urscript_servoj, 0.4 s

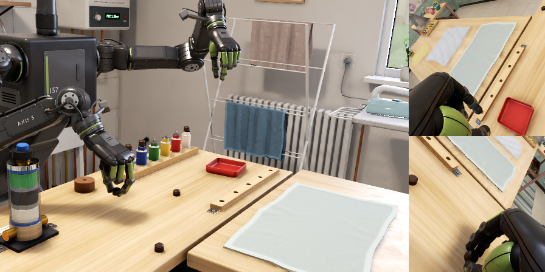R joints 45 45 -34 108 47 -83 26, 530 -240 58, 1 0 -100, 98 21 0, 11, tips 15 31 124, 24 57 125, 7 57 125, -9 40 61, -20 40 55. L joints 90 48 -52 95 82 -93 16, 520 220 283, 0 0 -100, -88 47 0, 8, tips 15 -30 125, 16 -64 126, 6 -43 74, -10 -40 66, -21 -39 59. Torso joints 388. Base. Camera 1220 -1014 476, -50 83 -26, 85 53 6
servoj([0.7798, 0.7910, -0.5932, 1.8780, 0.8246, -1.4416, 0.4496]) # right
rq_move(225) # right
set_thumb([0.015, 0.031, 0.124]) # right
set_index([0.024, 0.057, 0.125]) # right
set_middle([0.007, 0.057, 0.125]) # right
set_ring([-0.009, 0.040, 0.061]) # right
set_little([-0.020, 0.040, 0.055]) # right
servoj([1.5686, 0.8307, -0.9052, 1.6579, 1.4235, -1.6150, 0.2786]) # left
rq_move(233) # left
set_thumb([0.015, -0.030, 0.125]) # left
set_index([0.016, -0.064, 0.126]) # left
set_middle([0.006, -0.043, 0.074]) # left
set_ring([-0.010, -0.040, 0.066]) # left
set_little([-0.021, -0.039, 0.059]) # left
set_torso([0.388])
set_base([0.000, 0.000, 0.0000])

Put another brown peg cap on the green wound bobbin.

servoj([0.9029, 0.6428, -0.6604, 2.0255, 0.7935, -1.6708, 0.6184]) # right
rq_move(255) # right
set_thumb([0.016, 0.041, 0.121]) # right
set_index([0.023, 0.051, 0.123]) # right
set_middle([0.006, 0.052, 0.123]) # right
set_ring([-0.009, 0.040, 0.058]) # right
set_little([-0.021, 0.040, 0.053]) # right
rq_move(232) # left
set_index([0.015, -0.064, 0.126]) # left
set_base([0.000, 0.000, 0.0002])
